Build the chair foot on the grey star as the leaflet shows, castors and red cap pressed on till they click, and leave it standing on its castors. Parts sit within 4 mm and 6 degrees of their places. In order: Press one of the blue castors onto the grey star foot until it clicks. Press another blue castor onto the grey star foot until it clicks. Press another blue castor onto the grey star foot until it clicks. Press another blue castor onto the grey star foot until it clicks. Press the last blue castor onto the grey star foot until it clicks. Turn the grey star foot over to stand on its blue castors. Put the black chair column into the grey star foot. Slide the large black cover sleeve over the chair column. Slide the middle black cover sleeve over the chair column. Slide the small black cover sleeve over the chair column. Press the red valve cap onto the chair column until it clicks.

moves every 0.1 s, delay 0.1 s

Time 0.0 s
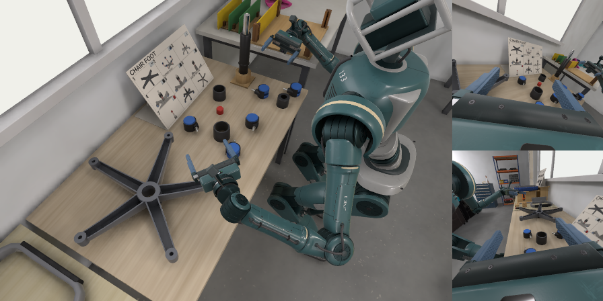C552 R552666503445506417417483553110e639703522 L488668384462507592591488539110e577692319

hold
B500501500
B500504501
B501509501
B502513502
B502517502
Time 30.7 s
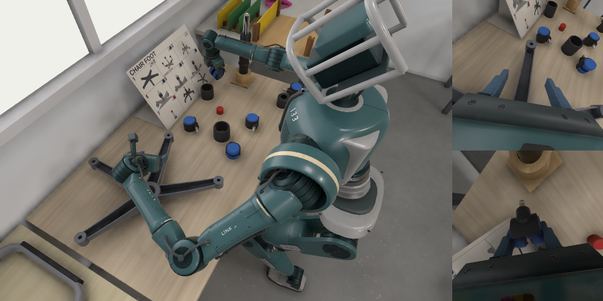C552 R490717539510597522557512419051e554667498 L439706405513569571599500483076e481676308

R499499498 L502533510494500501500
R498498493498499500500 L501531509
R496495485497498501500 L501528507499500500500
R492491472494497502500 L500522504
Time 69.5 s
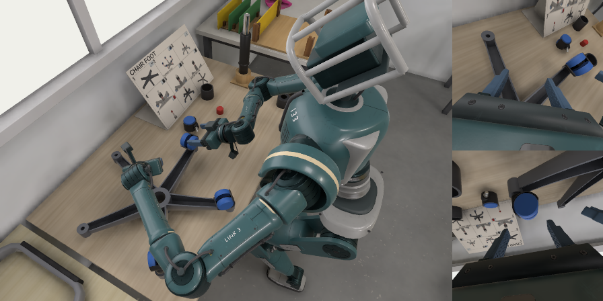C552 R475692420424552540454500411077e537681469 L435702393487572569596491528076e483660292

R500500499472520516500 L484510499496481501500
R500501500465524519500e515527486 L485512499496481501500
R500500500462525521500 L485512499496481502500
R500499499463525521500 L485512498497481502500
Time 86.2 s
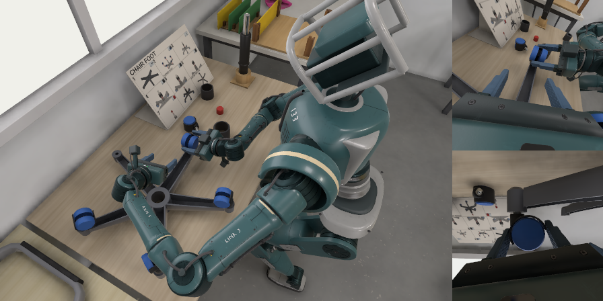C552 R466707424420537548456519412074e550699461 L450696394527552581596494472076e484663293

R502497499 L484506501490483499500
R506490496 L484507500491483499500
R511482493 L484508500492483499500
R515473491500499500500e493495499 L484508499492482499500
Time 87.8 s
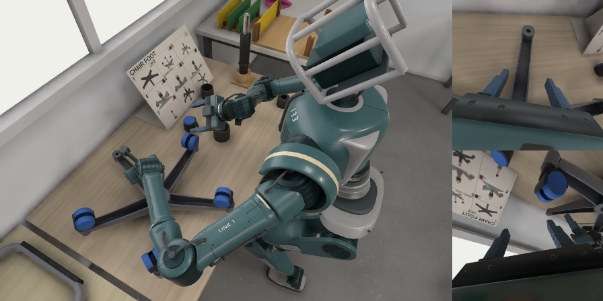C552 R472679427420554526507552415077e542685473 L424712392456577547573499569076e479659298

R497493509510486490500
R497494510510486490500 L500500500
R497495509509485490500 L500500500500500500500
R497496510509485490500
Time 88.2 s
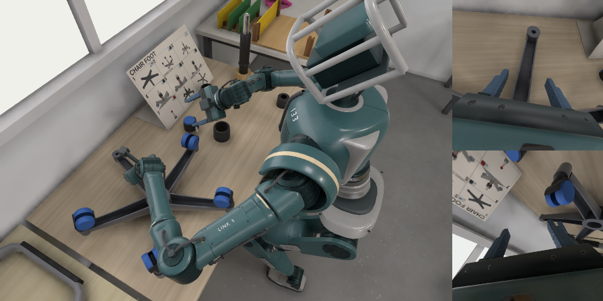C552 R470676431424562518532560427077e542677480 L423712392454577545570500572076e479660299

R497497510510485490500
R497498510510485491500
R497498510510485491500
R497499510510485491500
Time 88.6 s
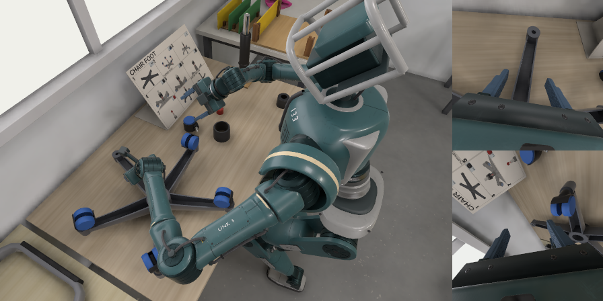C552 R469674435429570511555564446077e543671486 L423712392454577545570500572076e479660299

R497500511510486491500
R498501511509485491500
R498502512509485491500
R498503513509485490500
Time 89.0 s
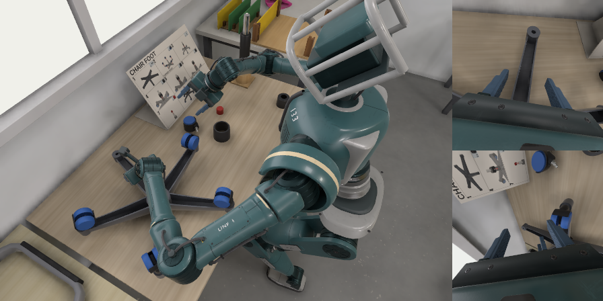C552 R468675439437577507572562469077e543665490 L423712392454577545570500572076e479660299

R497504512510485490500
R497506512509485490500
R497507513509485490500
R497508514509485490500
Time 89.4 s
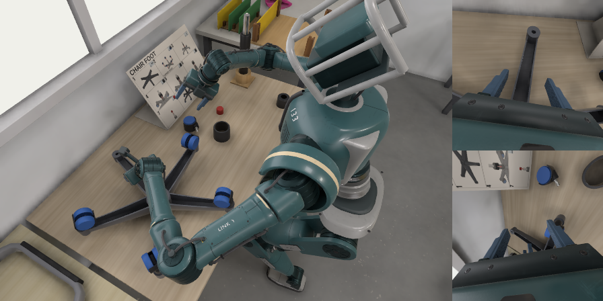C552 R467677444447585505584553494077e544660492 L423712392454577545570500572076e478660299

R498509514508485490500
R498512515508485490500
R497514516507485489500
R497517516506485488500
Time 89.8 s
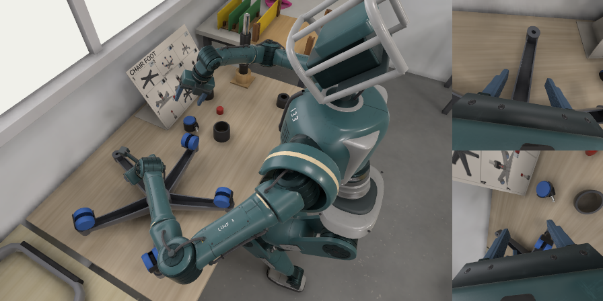C552 R466681450458591506590540519077e543657493 L423712392454577545570500572076e478660299

R497519516506485488500
R497521517505485488500
R497524517504485488500
R496529518502485488500
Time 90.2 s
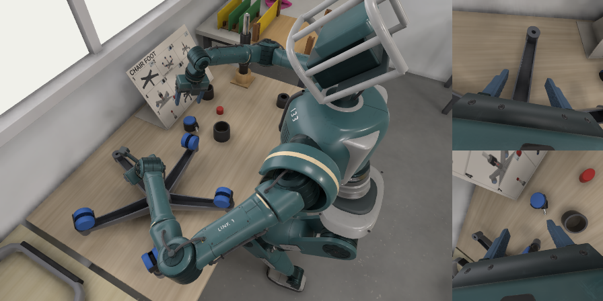C552 R464690457474596506588521542077e542656492 L423712392454577545570500572076e479660299

R496534518501485487500
R496540519500485487500
R497543518498485488500
R497541516497488490500
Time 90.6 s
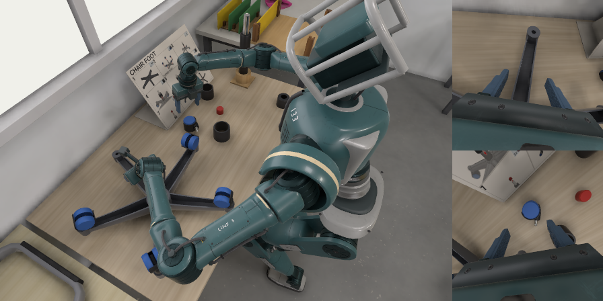C552 R462705465491600503579505560077e539658488 L423712392454577545570500572076e479660299

R498534512498491492500
R499519507499494496500
R499506503
hold
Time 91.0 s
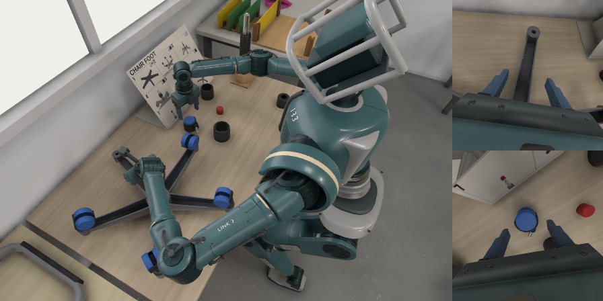C552 R462717469501600499572500569077e536661483 L423712392454577545570500572076e479660299

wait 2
R500500500
L500501500
R500504499 L499504501
R500509499 L497509503
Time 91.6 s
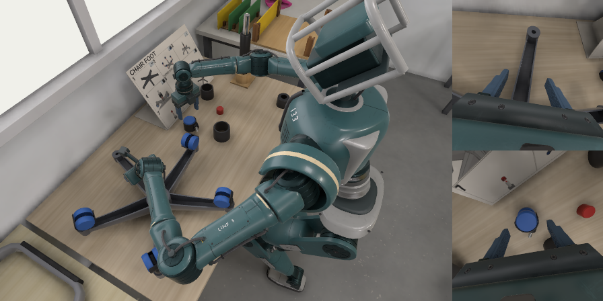C552 R462717469500600500572500569077e536661483 L423712392454577545570500572076e479660299

R500516499 L495517506
R500521499 L493524508500499500500
R500525498 L494527507
R500526498 L495526506
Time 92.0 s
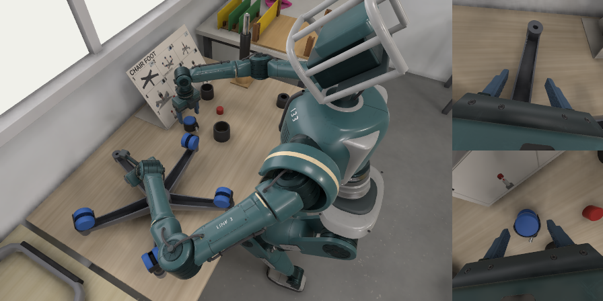C552 R462724469500600500572500569077e536664482 L421720395454577544569500572076e478663303

R500524499 L497521503
R500521499 L499516501
R500516500 L499509500
R500512500
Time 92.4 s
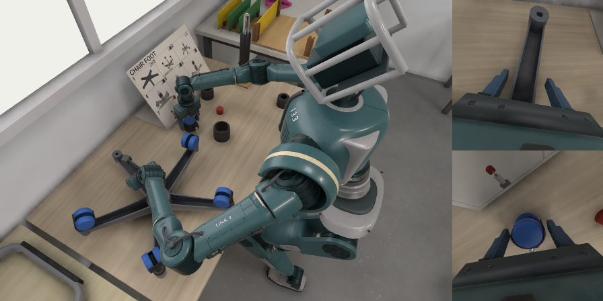C552 R462733468500600500572500569077e536668479 L420728396454577544569500572076e478668306

R499507500 L500500500
hold
R500500500
hold
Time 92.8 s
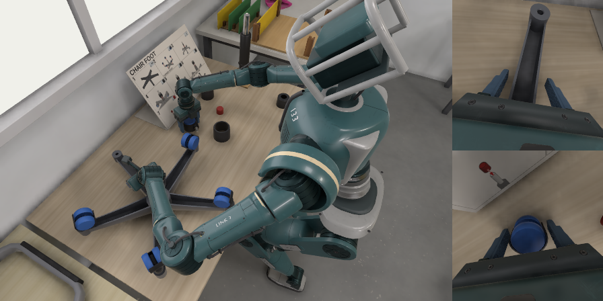C552 R462736468500600500572500569077e536669478 L420729396454577544569500572076e478668306

R500500501500500500460 L500500500500500500460
R500500500500500500460 L500500500500500500460
R500500500500500500460 L500500500500500500460
R500499500500500500460 L500500500500500500460
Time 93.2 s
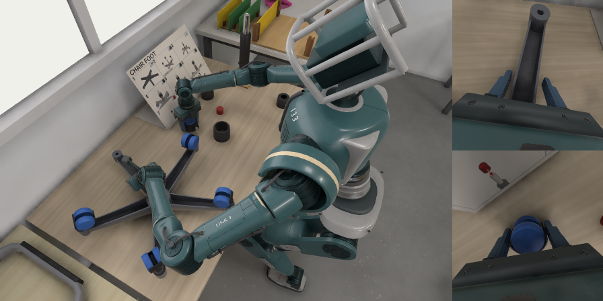C552 R462736468500600500572500569062e536669478 L420729396453577544569500572058e478668306

R500500500500500500460 L500500500500500500460
R500500500500500500490 L501500501500500500460
R500500500500500500490 L500500500500500500490
R500500500500500500490 L500500500500500500490
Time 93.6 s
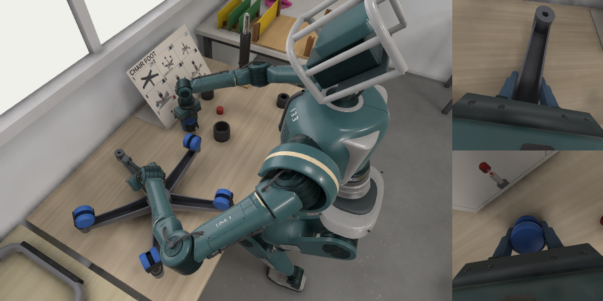C552 R462736468500600500572500569053e536669478 L420729396454577545569500572041e478668306

R500499500 L500500500500499500490
R500494500
R500486500
R500474500e500487509
R500466500
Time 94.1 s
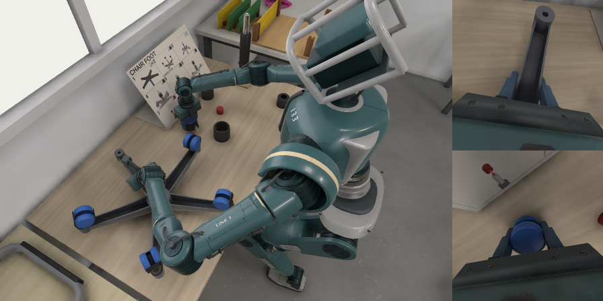C552 R462733468500600500572500569053e536668479 L420729396454577545569500572041e478668306

R500465500
R500470499
R500482500
hold
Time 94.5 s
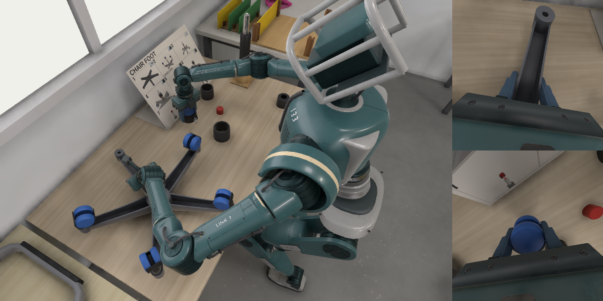C552 R461720468500600500572500569053e536662482 L420729396454577545569500572041e478668306

hold
R500498498500499502500 L502500502500502500500e498496501
R500496495501497504500 L505500505500505500500
R500494492501494508500 L509500508500510500500
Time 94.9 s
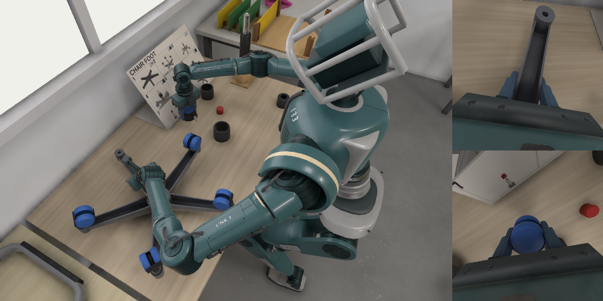C552 R462718468499600500572501570053e536662483 L420729396454577545570500571041e478667306

R500492488502491511500 L513500511500515500500
R501489486502489514500 L517500512500518501500
R501489484502488515500 L519500512500520501500
R501489484503489515500 L519500511500520501500
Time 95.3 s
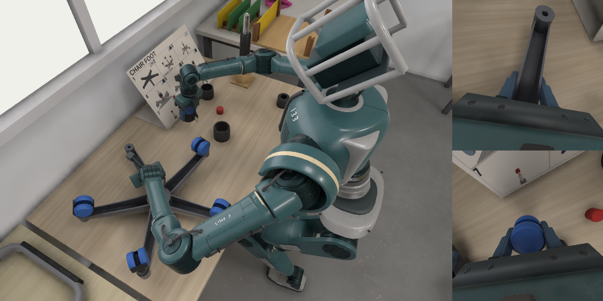C552 R462714463484599501562509578053e542663489 L425729401464577553583500556041e477666306

R501489484504489515500 L520500510500519501500
R501490484505489515500 L521500508500520501500
R500490484505489515500 L522500506499520501500
R500490484506489515500 L521500504499519501500
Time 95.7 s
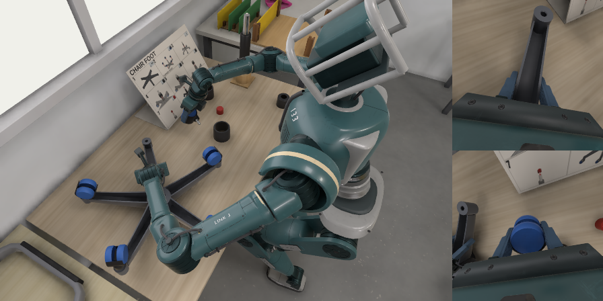C552 R462710457462592502546517587053e548665494 L434729405482576562596499529041e476664306

R501490484507489515500 L522500503499519502500
R501490484507490515500 L522500502500520502500
R500490483507490515500 L522500500500521502500
R501491484508491515500 L522500497500521502500
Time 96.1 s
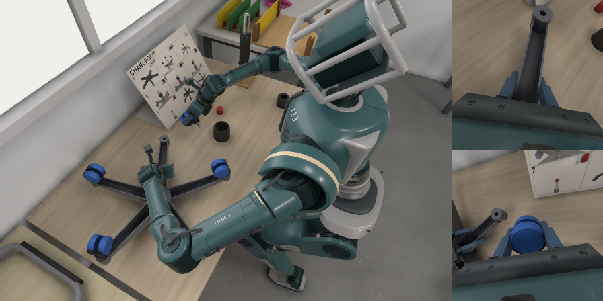C552 R462705450442581503528516595053e552666497 L444729406500577564600499502041e477665307

R501491484509491515500 L522500496500521502500
R501490484509492515500 L521500494500520502500
R501490484510492515500 L520500494500518502500
R502491484510492515500 L517500493500516502500
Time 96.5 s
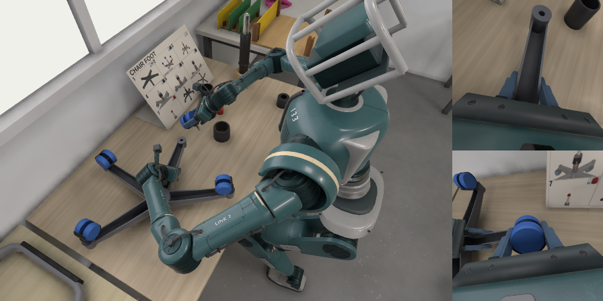C552 R463701443425566504513509599053e554668498 L454729405519576562596499472041e477667307

R502491484510493515500 L513500494500513502500
R502491483511494516500 L507500496501508502500
R502491483511495516500 L501500499501504501535
R502491483512495515500 L498500500502501501500
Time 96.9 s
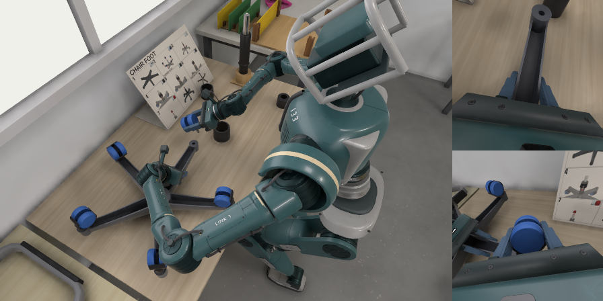C552 R464697437412547505503495600053e555672497 L460729403530577557589499455041e477667307

R502492485512496515500 L498499501504500500500
R503492484512496515500 L501497501506500497500
R503492484512497515500 L501493501509500496500
R503493484513498515500 L501484500510500495500
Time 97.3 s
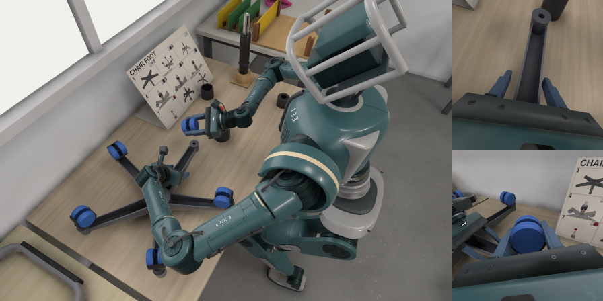C552 R465694430404526505499478598053e555676493 L459728403531573561589500454067e478668306

R503495485512498515500 L500473499511500494500
R503501487510498512500 L498461496512500494500
R503506490508499509500 L496455491512500494500e504490485
R502511494505500506500 L493453486512501494500e504488484
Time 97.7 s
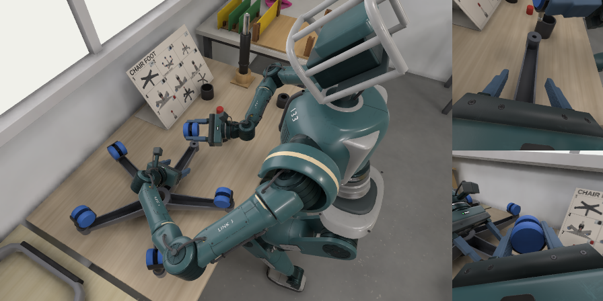C552 R466692424400505505503462593053e553681489 L459718403536560571589500454076e480668302

R501513498 L491454483511501494500
R500510500 L492462483509500494500
L493470486508500496500
L496484493
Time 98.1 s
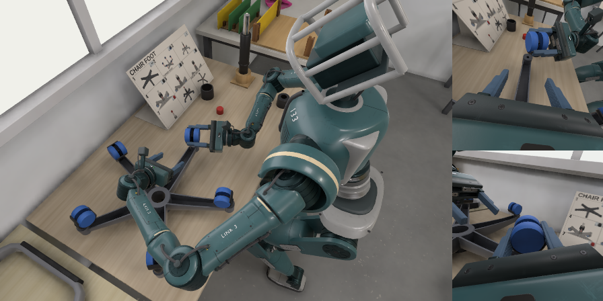C552 R467697422400500505505458591053e554684487 L456699396541545579589500454076e482664296

L499494498502500499500
R500500500
hold
hold
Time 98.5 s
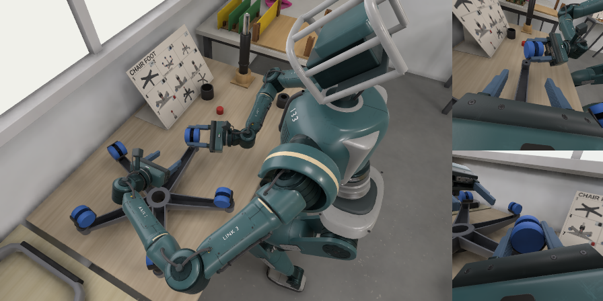C552 R467697422400500505505458591053e554684487 L455695394542541581589500454076e483663294

R499502500
R498504500500499500500e498498500
R498507500e499499500
R499509501e501501499
R500511500e502503498
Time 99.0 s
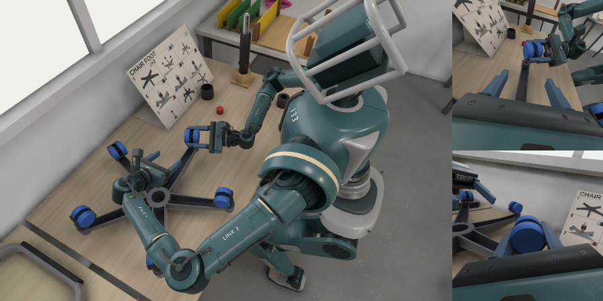C552 R466699422400500505504458591053e553684487 L455695394542541581589500454076e483663294

R500510500
R500511500499500501500
R501513501
R502515503497500502500
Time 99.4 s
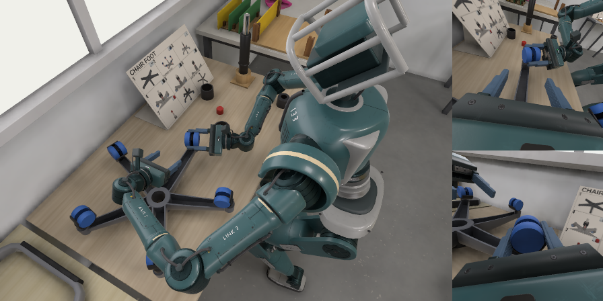C552 R466703422400499504504459591053e554685486 L455695394542541581589500454076e483663294

R503515506495500503500
R504517508492500503500
R504517508492500503500
R504516507492500504500
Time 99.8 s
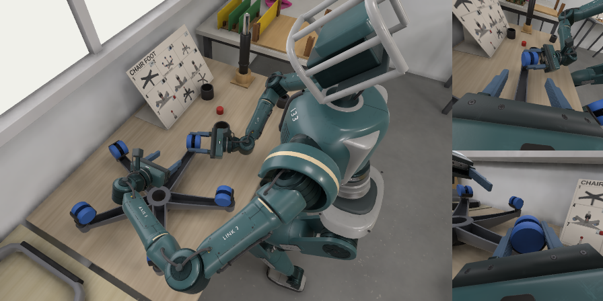C552 R467709424400496505506465594053e557689485 L455695394542541581589500454076e483663294

R504515506493500504500
R502514503495500503500
R501512501497500501500
R500508499
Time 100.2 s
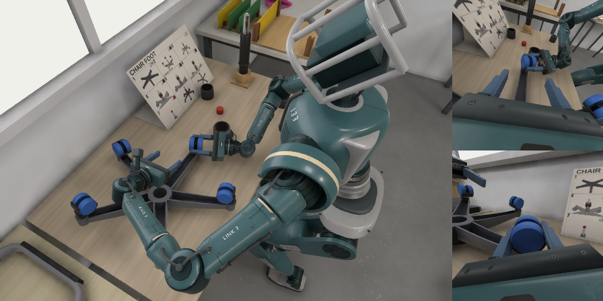C552 R468715427400491505507474596053e560692484 L455695395542541581589500454076e483663294

R500507499
R499506499 L499501500
R499505499
R499500499500500499500
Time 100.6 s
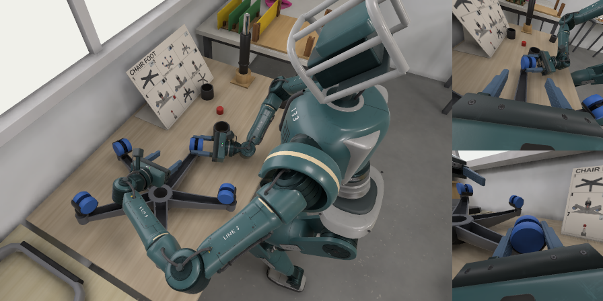C552 R469716427401491505507475597053e560692484 L455695394542541581589500454076e483663295

R499494498502500498500
R497487495505500497500e493492504
R496482492508500496500
R495481491509500496500
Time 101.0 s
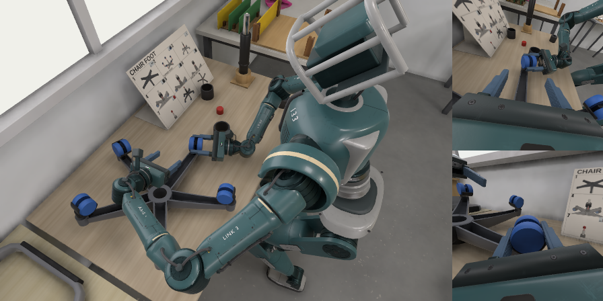C552 R468714426400494505507472596053e559691485 L455695394542541581589500454076e483663294

R495482491509500496500
R495484492508499497500
R496487493506499497500
R498492496
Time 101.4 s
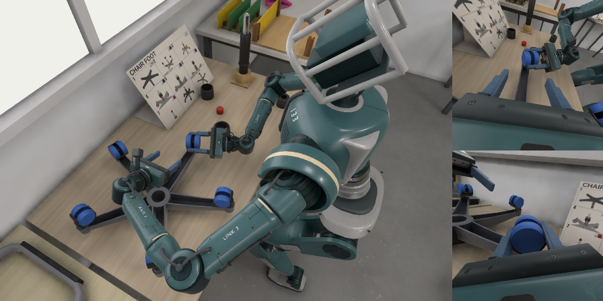C552 R466706422400499504504458591053e555687485 L455695394542541581589500454076e483663294

hold
hold
hold
R500500500 L497499501499498500504
R500501501499500501500 L494499502497496500500
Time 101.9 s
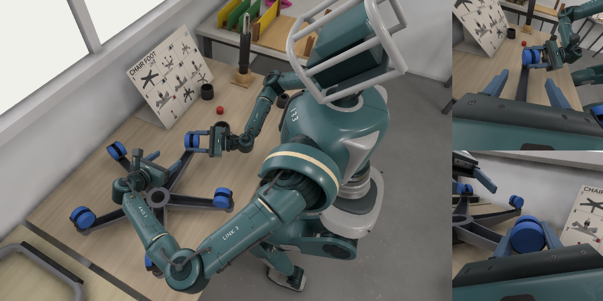C552 R466704421400501504504456590053e554686485 L455695394542541581589500454076e483663294

R500503501 L488498504495492500500
R501504502498500501524 L483497506494488499500
L480496507493485499500
R500503501 L479497507492484500500
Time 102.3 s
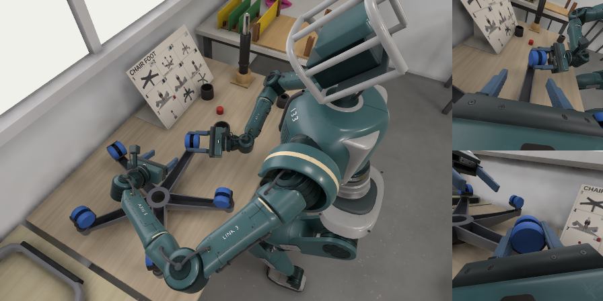C552 R466705422400500504504458590057e555687485 L450694396533546583593497464080e482661294

R501501501 L477498507492483500500
R504498500 L477499507493482500500
R511492500 L477500507494482500500
R518487501499500500500 L478500506494483500500
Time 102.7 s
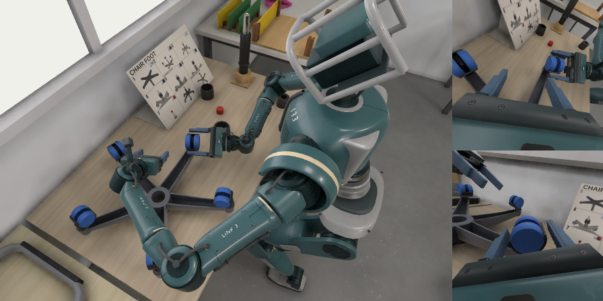C552 R467705422400500504504458591077e555687485 L441693399513555583599494489080e481658295

R525481506498502499500 L478500506495482500500
R528478514497504499500 L477501507496482500500
R528479528496507498504e519490521 L477501507496482500500
R526480542494510497500e524486526 L477502507496482500500
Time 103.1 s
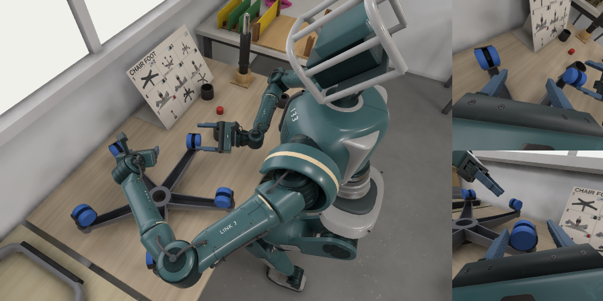C552 R476699424400501506505460592078e560686490 L431694401492561579599494515080e479655296

R523484549492511495500e529485526 L478502506497481500500
R521486555492513495497e532483526 L478504505498481500500
R519487557492513496500 L478503505498481501500
R516488557492514496500 L477505505498481501500e492496515
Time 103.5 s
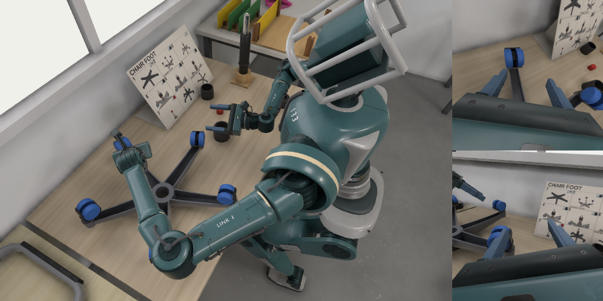C552 R486691444403509521517469593078e571679501 L422695404472565571592496540080e476652301

R512489557491514497500 L478505506499482501500e492500517
R511489558492514497500 L478506505500482502500e493503517
R512490558492514497500 L481506503500484502500
R514490557493514497500 L486504503500487501500
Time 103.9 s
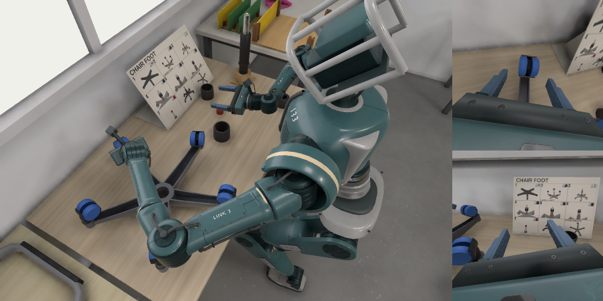C552 R492687468409517538534479592078e585670509 L413697406453565560578499563080e473652307

R518491557493514498500 L492503501
R521491556493514498500 L497501500
R524492555493515498500 L499500500500499501500
R527492554493515499500
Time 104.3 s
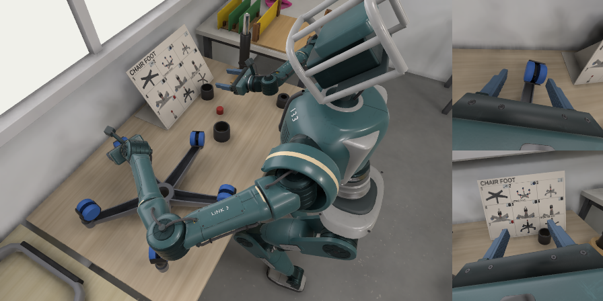C552 R498683493419525553551487585078e599660514 L409698407446565554570500571080e472654310

R530493552494515499500 L501500500500500500500
R533493550494515499500
R535493548494516499500 L500500500
R537494549494516499500
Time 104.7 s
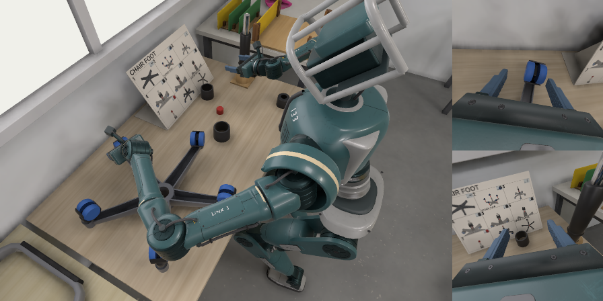C552 R510680514432532566568494573078e614651513 L409698407445564554570500572080e472654310

R535495549495516500500
R532496548495516500500
R525497543496514500500
R518498534497510500500
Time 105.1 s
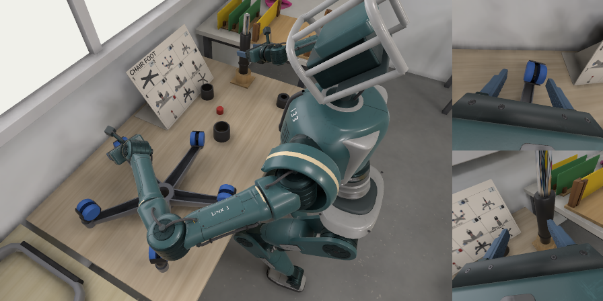C552 R525678535449539577583499556078e626643510 L409698407445564554570500571080e472654310

R510499520498506500500
hold
hold
hold
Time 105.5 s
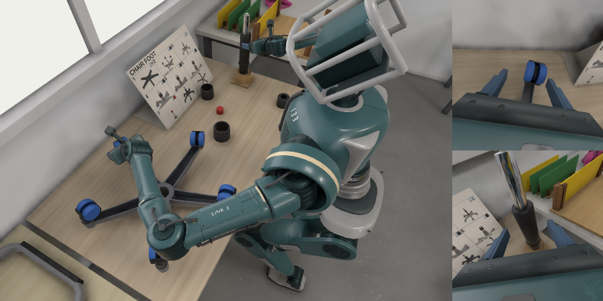C552 R530677545456541580588500548078e628642509 L409698407445564554570500571080e472654310

R500500500
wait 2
L502499504
L505498508500501500500
L508498513500502500500
L508498514
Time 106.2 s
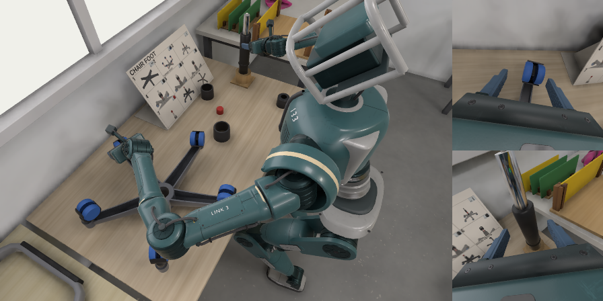C552 R530677545456541580588500548078e628642509 L410698409446564554570500571080e472654311

L505499510500501500500
L502500504
hold
hold
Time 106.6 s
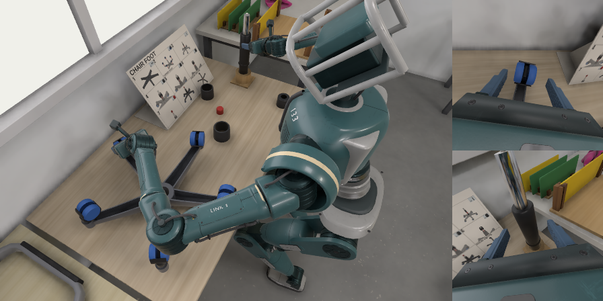C552 R530677545456541580588500548078e628642509 L412697413446564555571500570080e471655314

hold
L499503501
L497507502
L494513504
L492517505
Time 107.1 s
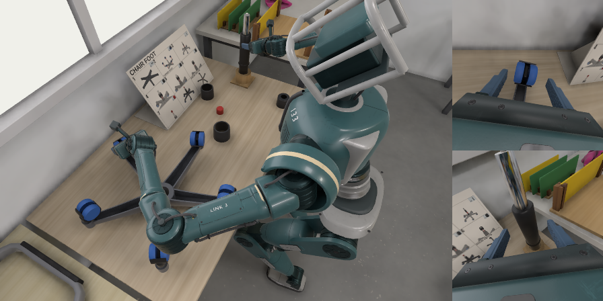C552 R530677545456541580588500548078e628642509 L411699413446564555571500570080e471655314

L491519507
L490519508500501500500
L490516510
L490514510
